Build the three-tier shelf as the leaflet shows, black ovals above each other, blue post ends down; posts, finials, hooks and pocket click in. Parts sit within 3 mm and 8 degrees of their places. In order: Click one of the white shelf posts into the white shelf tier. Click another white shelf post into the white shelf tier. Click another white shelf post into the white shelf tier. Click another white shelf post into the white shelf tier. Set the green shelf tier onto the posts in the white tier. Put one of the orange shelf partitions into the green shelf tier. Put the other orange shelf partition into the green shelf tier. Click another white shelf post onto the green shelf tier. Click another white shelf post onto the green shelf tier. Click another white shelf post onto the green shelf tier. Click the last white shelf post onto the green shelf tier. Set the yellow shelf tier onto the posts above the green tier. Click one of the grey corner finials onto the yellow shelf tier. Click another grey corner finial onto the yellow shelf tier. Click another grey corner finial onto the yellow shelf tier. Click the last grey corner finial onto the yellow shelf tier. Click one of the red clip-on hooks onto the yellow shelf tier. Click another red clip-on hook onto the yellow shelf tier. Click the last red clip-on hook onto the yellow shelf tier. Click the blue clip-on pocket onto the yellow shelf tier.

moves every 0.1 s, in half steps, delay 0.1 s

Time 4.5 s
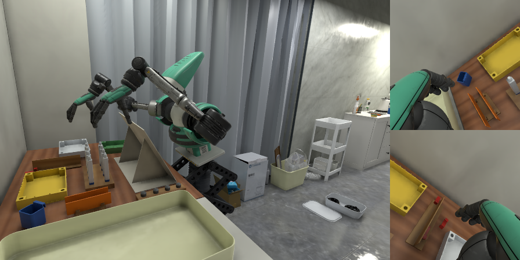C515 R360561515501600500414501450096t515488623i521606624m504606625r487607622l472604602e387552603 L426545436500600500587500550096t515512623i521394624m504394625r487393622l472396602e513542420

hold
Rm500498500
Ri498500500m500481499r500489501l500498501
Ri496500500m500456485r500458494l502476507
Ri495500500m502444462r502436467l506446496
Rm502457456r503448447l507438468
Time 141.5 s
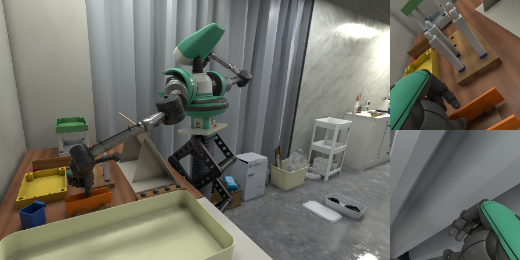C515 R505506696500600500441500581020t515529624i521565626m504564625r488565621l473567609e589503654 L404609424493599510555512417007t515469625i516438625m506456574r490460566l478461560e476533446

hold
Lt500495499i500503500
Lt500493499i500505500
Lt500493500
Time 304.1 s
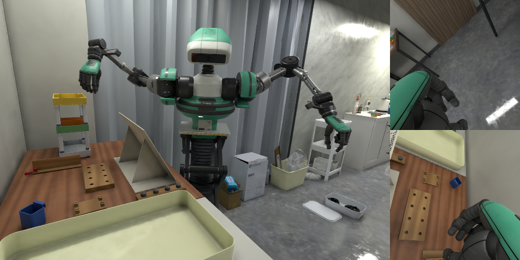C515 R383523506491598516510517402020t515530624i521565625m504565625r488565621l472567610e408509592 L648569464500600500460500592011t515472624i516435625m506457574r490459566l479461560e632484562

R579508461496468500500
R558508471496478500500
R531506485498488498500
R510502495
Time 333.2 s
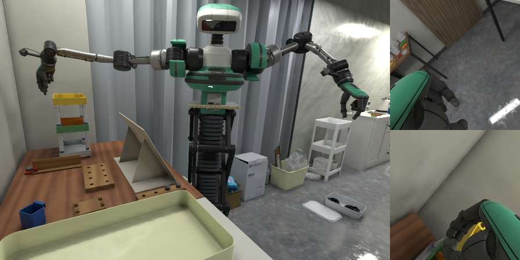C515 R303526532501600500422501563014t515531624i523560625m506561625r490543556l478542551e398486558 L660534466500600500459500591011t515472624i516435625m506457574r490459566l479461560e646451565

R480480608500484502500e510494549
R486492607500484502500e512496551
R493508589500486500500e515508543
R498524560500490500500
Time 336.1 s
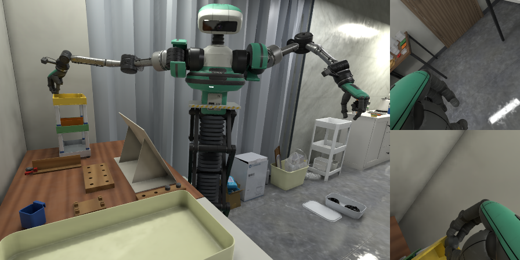C515 R297532564498600502412497547012t514534623i523561625m504562624r490543556l478542551e402490572 L661535466500600500459500591011t515472624i516435625m506457574r490459566l479461560e645451565

R496496502
R498490502
R500488502
hold
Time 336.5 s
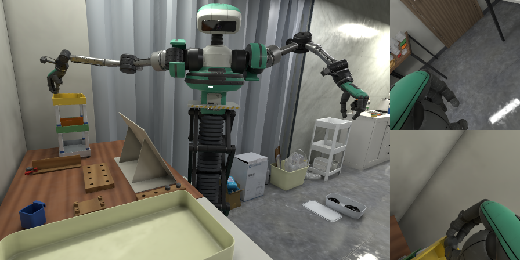C515 R296531564500600502412499547012t514533623i523560625m504561625r490543556l478542551e402489572 L660534466500600500459500591011t515472624i516435625m506457574r490459566l479461560e645451565

Rt504530486i498485494m501485493
Rt505533484i498483493m501484492
R500500500
hold
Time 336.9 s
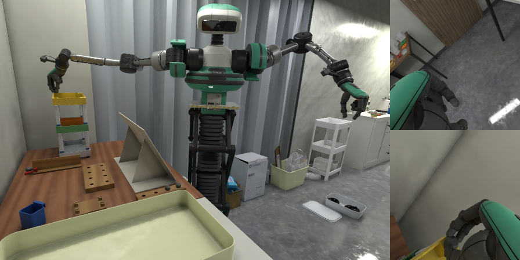C515 R297530564499600502412499547013t515533624i523560625m505561625r490543556l478542551e402489572 L660534466500600500459500591011t515472624i516435625m506457574r490459566l479461560e645451565

hold
hold
R502502500t505537481i496482492m500482491
R500508500t503530486i497485494m500485493
R500508500t501511497i499495498m501495498
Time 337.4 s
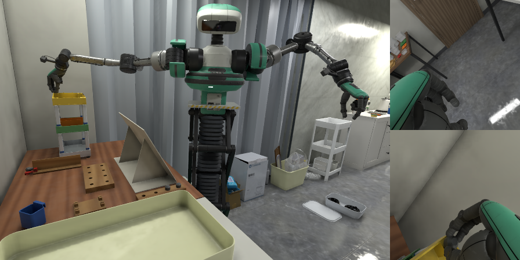C515 R297531564499600502412499547012t515533623i524560625m505561625r490543556l478542551e402489572 L660534466500600500459500591011t515472624i516435625m506457574r490459566l479461560e645451565

Rt501499500i501500500m501500500e500508496
Rt501498500i501501500m501501500
Rt500498500i500501500m500501500
Rt500498500i500502500m500502500
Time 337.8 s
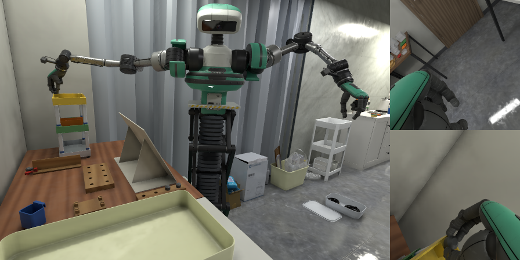C515 R297531564499600502412499547016t515531624i524562625m505563625r490543556l478542551e402490572 L660534466500600500459500591011t515472624i516435625m506457574r490459566l479461560e645451565

Rt500494500i500506500m500506500r500499501l500499501
Rt500490500i500511500m500511500r500499502
Rt500492500i500508500m501509500r500498506l500499504
Rm501504500r500499504l501499504
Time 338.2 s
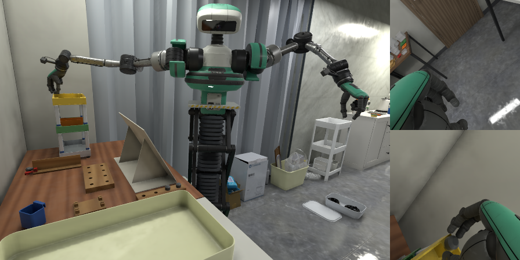C515 R297532564500600502412499547032t515524624i524570625m505571625r490542557l478541551e402490572 L660534466500600500459500591011t515472624i516435625m506457574r490459566l479461560e646451565

Rr500497504l501499506
Rr500499505
Rl501499504
Rl500500502
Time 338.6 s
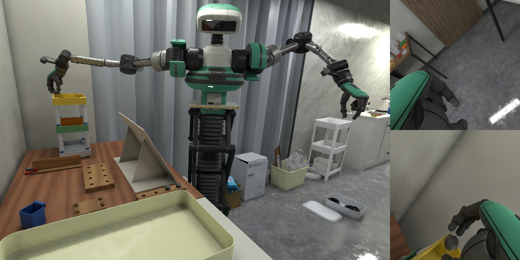C515 R297532564500600502412499547036t515521624i524572625m506573625r490540564l479540558e402490572 L660534466500600500459500591011t515472624i516435625m506457574r490459566l479461560e646451565

Rr500500502
Rr500500501
R500486500
R502460500
R509438489502494500500
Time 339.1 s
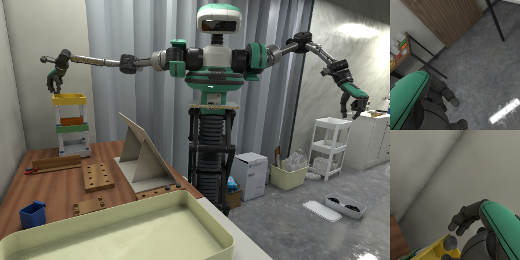C515 R297530564500600502412499547037t515521624i524572625m506573625r490540566l478539559e402490572 L660534466500600500459500591011t515472624i516435625m506457574r490459566l479461560e646451565

R520430472502488498500
R536440449504482498500e510498523
R553460428504478498500e514510531
R566482413504476498500e516518533
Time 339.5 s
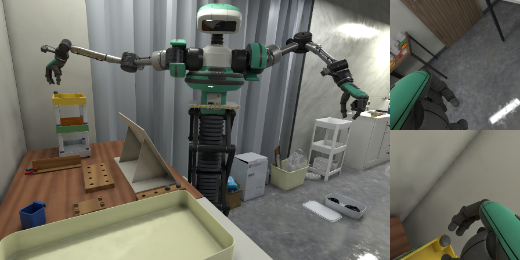C515 R302517557500600504408498539036t515521624i524572625m506573625r490540566l478539559e403487575 L660534466500600500459500591011t515472624i516435625m506457574r490459566l479461560e645451565

R569498409502476498500e516518529
R571510406502478498500e514514523
R573518406502478496500e509514513
R573524408504478496500e507514508
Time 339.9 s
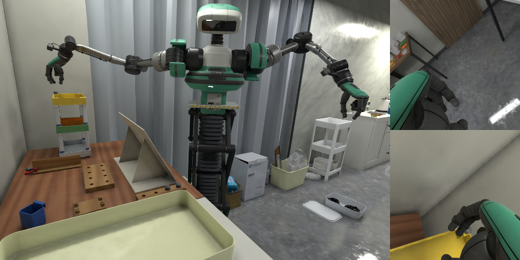C515 R314517542499600506403498526036t515521624i524572625m506573625r490540566l478539559e406490581 L660534466500600500459500591011t515472624i516435625m506457574r490459566l479461560e646451565

R574524410504478498500e504512504
R573528408502480498500e500506498
R574530410502480498500e498500496
R574532412502480498500e493498488
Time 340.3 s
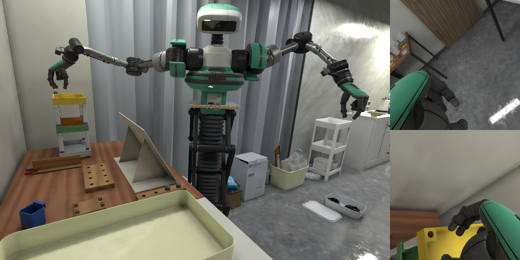C515 R331522522499600509400498509036t515521624i524572625m506573625r490540566l478539559e407492582 L660534466500600500459500591011t515472624i516435625m506457574r490459566l479461560e645451565

R576532412502480498500e491500483
R576532412502482498500e488502477
R576532414502482498500e486496473
R576532416502484498500e484492467
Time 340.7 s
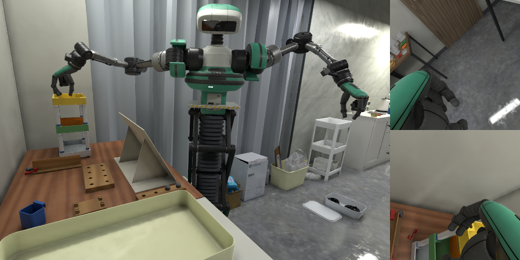C515 R347529504498599511400498496036t515521624i524572625m506573625r490540566l478539559e406492579 L660534466500600500459500591011t515472624i516435625m506457574r490459566l479461560e645451565

R576534418502484498500e483494463
R576534418502484500500e480490453
R578534418502484500500e480488449
R578534420502484500500e482488443
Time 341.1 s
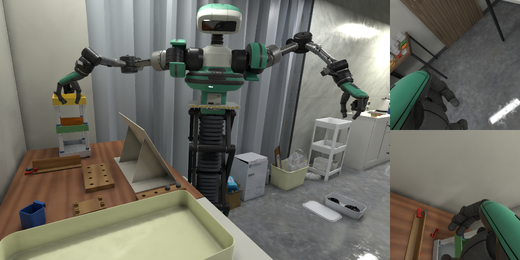C515 R362536488497599512401499485036t515521624i524572625m506573625r490540566l478539559e402491572 L660534466500600500459500591011t515472624i516435625m506457574r490459566l479461560e645451565

R578534420502486500500e481484437
R580534420502486500500e483480429
R583540424504486500500
R583532424502488500500
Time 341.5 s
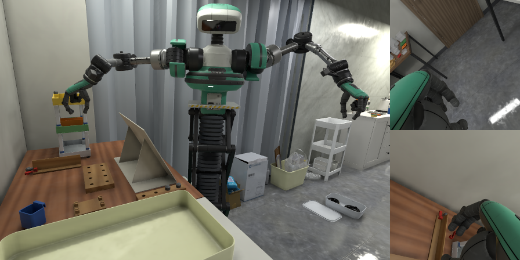C515 R378543472495599514403499475036t515521624i524572625m506573625r490540566l478539559e398487559 L660535466500600500459500591011t515472624i516435625m506457574r490459566l479461560e646451565

R583534426500488500500
R583536428500488500500
R585534427502488500500
R587534429502488500500
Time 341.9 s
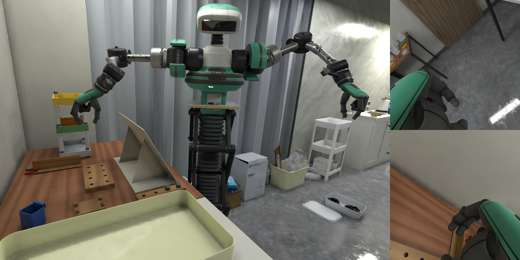C515 R395551457494599515406499467036t515521624i524572625m506573625r490540566l478539559e397483541 L660534466500600500459500591011t515472624i516435625m506457574r490459566l479461560e645451565

R589534431500490500500
R591534433500490500500e531490401
R593532435500492500500e539490403
R596532439500492500500e547492404
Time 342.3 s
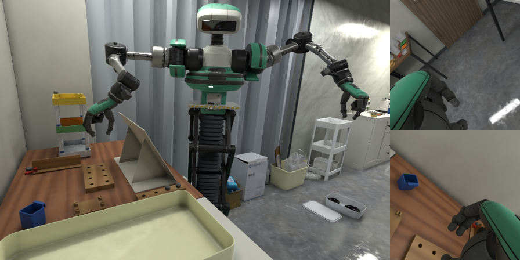C515 R411557445493598516408499461036t515521624i524572625m506573625r490540566l478539559e402481520 L660534466500600500459500591011t515472624i516435625m506457574r490459566l479461560e645451565

R598534445500492500500e553504410
R600532448500492500500
R603532454500492500500
R605530462500492500500
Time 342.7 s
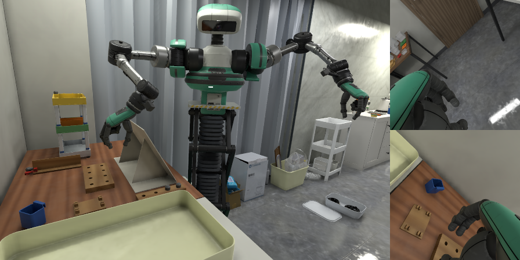C515 R433565433491598516410499456036t515521624i524572625m506573625r490540566l478539559e413481501 L660534466500600500459500591011t515472624i516435625m506457574r490459566l479461560e645451565

R608532474500494500500
R610532490500496500500
R609534506500496500500
R602538528500496498500
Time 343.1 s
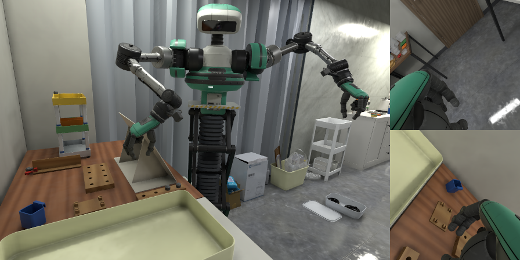C515 R453571428490598516412499453036t515521624i524572625m506573625r490540566l478539559e426485488 L660534466500600500459500591011t515472624i516435625m506457574r490459566l479461560e645451565

R588546550500496498500
R569560563500496500500
R547576565
R530590556502498500500
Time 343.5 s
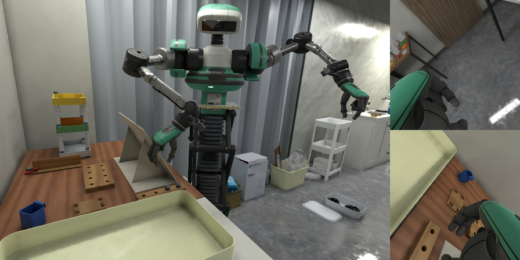C515 R471580437490598516413499450036t515521624i524572625m506573625r490540566l478539559e435491483 L660534466500600500459500591011t515472624i516435625m506457574r490459566l479461560e645451565

R515598539
R508590523
R503568512
R500540506
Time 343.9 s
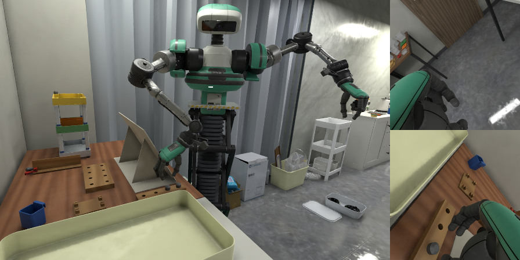C515 R475600446490598517414500450036t515521624i524572625m506573625r490540566l478539559e441502483 L660534466500600500459500591011t515472624i516435625m506457574r490459566l479461560e645451565

R498516502498498500500
hold
hold
hold
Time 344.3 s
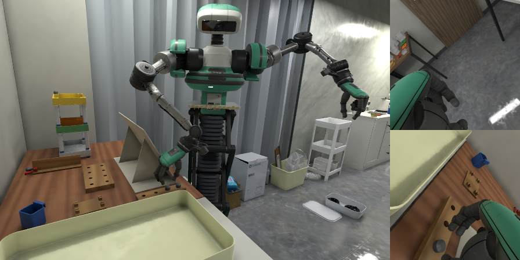C515 R475604447490598516414499449036t515521624i524572625m506573625r490540566l478539559e442504483 L660534466500600500459500591011t515472624i516435625m506457574r490459566l479461560e645451565

hold
R498514502500500498500
R496530504
R496540504
R500534502
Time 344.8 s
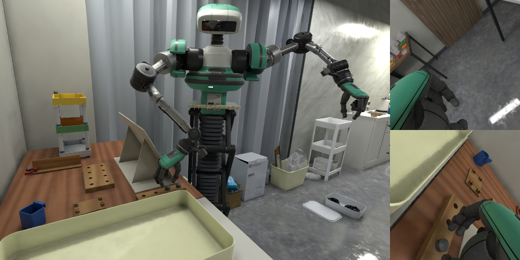C515 R475608447491598516414500449036t515521624i524572625m506573625r490540566l478539559e443506484 L660534466500600500459500591011t515472624i516435625m506457574r490459566l479461560e645451565

R500520500
R500508500
hold
Rt500501500i500498500m500498500
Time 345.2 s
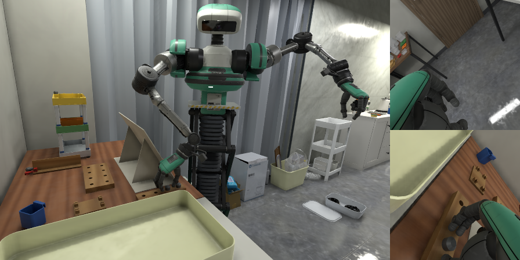C515 R475612447491598516414500449036t515521624i524572625m506573625r490540566l478539559e444509484 L660534466500600500459500591011t515472624i516435625m506457574r490459566l479461560e645451565

Rt500504500i500495500m500495500
hold
Ri500495500m500495500
Rt500503501i500495500m500495500
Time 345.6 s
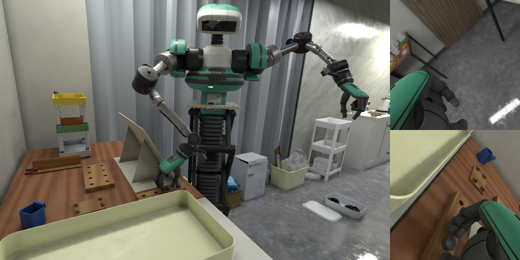C515 R475612447491598516414500449030t515524624i524568625m506569625r490540566l478539559e445509484 L660534466500600500459500591011t515472624i516435625m506457574r490459566l479461560e645451565

Rm500495500
Rt500503500i500495500m500495500
Rt500505500i500495500m500495500
Rt500505500i500495500m500495500
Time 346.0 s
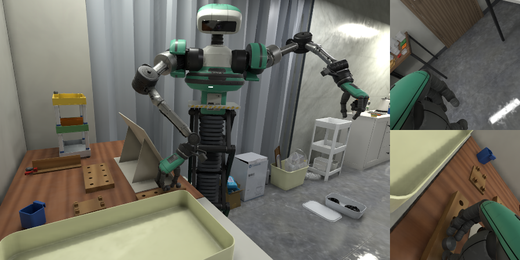C515 R475612447491598516414500449021t515527625i524563625m506563625r490540566l478539559e444509484 L660534466500600500459500591011t515472624i516435625m506457574r490459566l479461560e645451565

Rt500505500i500495500m500495500
Rt500503499i499498499m500499499
Rt501510497i498496498m500496498r500501498l501500499
Rt502516495i498493497m500493496r500500497l501500497
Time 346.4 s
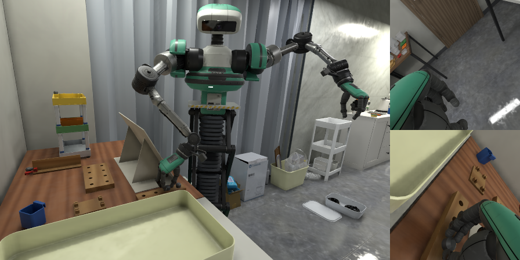C515 R474611447491598516414500449016t515529625i524560626m506560626r490540566l478539559e444508484 L660534466500600500459500591011t515472624i516435625m506457574r490459566l479461560e645451565

Rt502517494i499492497
Rt501517495i499490497m500492496r500500497
Rr500500497l500500498
Rl500500498
